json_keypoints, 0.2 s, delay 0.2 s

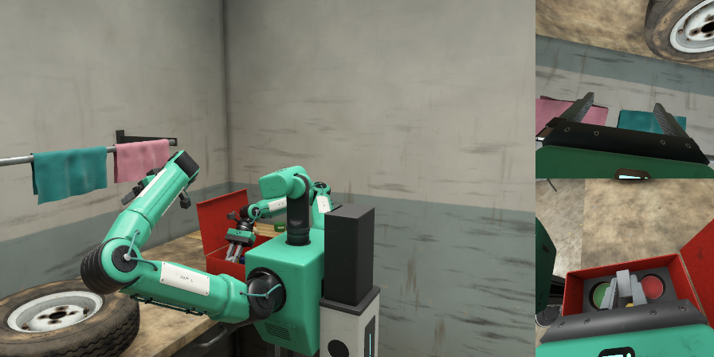R 399 -99 70, -1 67 -74, 100 1 0, 22. L 456 261 384, 87 0 -50, -1 100 -1, 110. Base. Camera -547 1106 656, 53 -83 -17, -84 -54 -2
{"right": {"points": [399.8, -179.2, 158.7, 378.0, -99.1, 69.6, 419.7, -98.7, 69.5]}, "left": {"points": [351.8, 261.0, 443.8, 455.5, 326.4, 383.6, 456.4, 196.4, 384.4]}, "base": [0.0, 0.0, 0.000]}

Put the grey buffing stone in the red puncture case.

{"right": {"points": [400.3, -178.8, 156.6, 379.9, -98.6, 67.5, 418.8, -98.3, 67.3]}, "left": {"points": [351.6, 260.8, 443.9, 455.3, 326.1, 383.7, 456.2, 196.1, 384.6]}}
